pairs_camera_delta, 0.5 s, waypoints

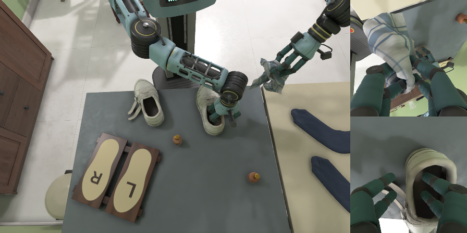R 187 -3 792, 6 39 92, -99 15 0, 43, tips 18 -30 131, 19 30 131, -19 30 131, -19 -30 131. L 356 -160 689, -46 58 68, -16 69 -70, 0, tips 20 3 132, 19 -10 133, -19 0 128, -19 12 134. Base. Camera 795, -6 -39 -92

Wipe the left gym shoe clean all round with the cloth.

R: position x=-62 y=-9 z=-42 rotation rx=-0.1 ry=-0.5 rz=-1.0 grip=+1 thumb thumb_x=+0 thumb_y=-1 thumb_z=-1 index index_x=+0 index_y=+0 index_z=+0 middle middle_x=+0 middle_y=+1 middle_z=+0 ring ring_x=+0 ring_y=+0 ring_z=+0 | L: position x=+0 y=+0 z=+0 rotation rx=+0.0 ry=+0.5 rz=-0.1 thumb thumb_x=-1 thumb_y=-15 thumb_z=-8 index index_x=+0 index_y=+25 index_z=-13 middle middle_x=+0 middle_y=+14 middle_z=-7 ring ring_x=+0 ring_y=-28 ring_z=-15 | base forward=+0 left=+0 turn_left=+0.0
